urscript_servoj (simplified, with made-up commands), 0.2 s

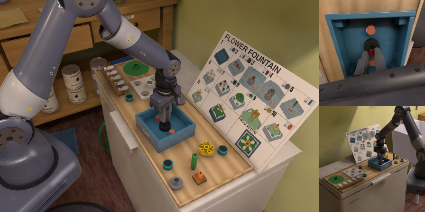R joints 27 45 89 0 46 73, 467 -208 80, 0 0 -100, -99 17 0, 16. Torso joints 508. Base. Camera -121 -560 746, 63 40 -67, 54 -84 0
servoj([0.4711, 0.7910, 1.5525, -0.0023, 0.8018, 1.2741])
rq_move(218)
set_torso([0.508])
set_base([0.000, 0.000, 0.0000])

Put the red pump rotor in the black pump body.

servoj([0.4715, 0.7938, 1.5513, -0.0021, 0.8000, 1.2736])
rq_move(228)
set_base([0.000, 0.000, 0.0001])
